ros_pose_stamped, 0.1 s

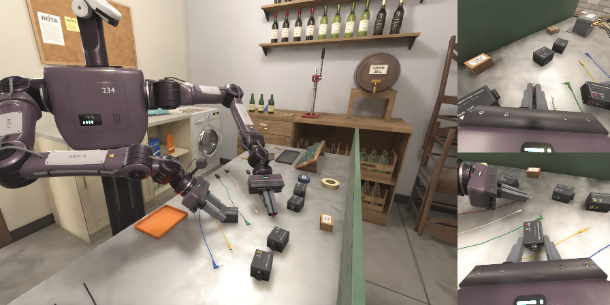R 439 327 24, 29 70 -65, 92 -38 0, 39. L 474 478 18, 84 -18 -52, -21 -98 0, 5. Camera 967 155 400, -89 32 -32, 34 94 1
right_pose: {position: {x: 0.4389, y: 0.3274, z: 0.0236}, orientation: {x: -0.754, y: -0.505, z: -0.349, w: 0.234}}
right_gripper: {position: 0.0394}
left_pose: {position: {x: 0.4738, y: 0.4784, z: 0.0177}, orientation: {x: 0.866, y: -0.092, z: 0.489, w: 0.052}}
left_gripper: {position: 0.0045}

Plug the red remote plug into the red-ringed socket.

right_pose: {position: {x: 0.4387, y: 0.3281, z: 0.0345}, orientation: {x: -0.754, y: -0.505, z: -0.349, w: 0.234}}
right_gripper: {position: 0.0000}
left_pose: {position: {x: 0.4674, y: 0.4720, z: 0.0333}, orientation: {x: 0.866, y: -0.096, z: 0.488, w: 0.055}}
left_gripper: {position: 0.0000}
